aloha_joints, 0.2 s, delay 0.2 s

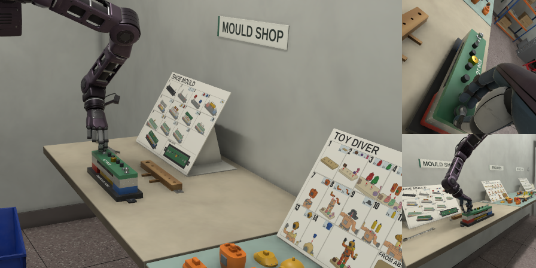R joints 71 16 -136 93 80 -76 -158, 321 -151 90, -1 0 -100, -42 -91 0, 17, tips 12 25 105, 20 54 105, 5 54 105, -9 34 54, -18 34 48. Torso joints 853. Base. Camera -592 -1534 594, 67 69 -27, 72 -69 4
[1.246, 0.277, -2.378, 1.621, 1.393, -1.330, -2.751, 0.21, 0.012, 0.025, 0.105, 0.020, 0.054, 0.105, 0.005, 0.054, 0.105, -0.009, 0.034, 0.054, -0.018, 0.034, 0.048, 0.853, 0.000, 0.000, 0.000]

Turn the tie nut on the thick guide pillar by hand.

[1.284, 0.193, -2.523, 1.741, 1.167, -1.321, -2.853, 0.21, 0.012, 0.025, 0.105, 0.020, 0.053, 0.105, 0.005, 0.054, 0.105, -0.009, 0.034, 0.055, -0.018, 0.034, 0.049, 0.853, 0.000, 0.000, 0.000]
